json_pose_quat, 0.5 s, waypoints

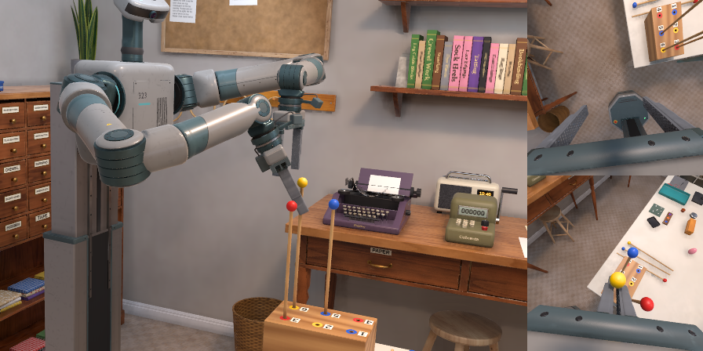R 660 -150 364, 44 23 -87, 47 -88 0, 7. L 509 119 404, 0 0 -100, 0 -100 0, 128. Camera 1140 -1490 705, -39 90 -19, 91 41 5
{"right": {"position": [0.660, -0.150, 0.364], "rotation": [0.062, -0.938, -0.234, -0.250], "gripper": 0.007}, "left": {"position": [0.509, 0.119, 0.404], "rotation": [0.000, -1.000, 0.000, 0.001], "gripper": 0.128}}

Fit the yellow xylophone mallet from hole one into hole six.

{"right": {"position": [0.659, -0.150, 0.320], "rotation": [0.062, -0.937, -0.234, -0.251], "gripper": 0.000}, "left": {"position": [0.509, 0.118, 0.404], "rotation": [0.000, -1.000, 0.000, 0.000]}}
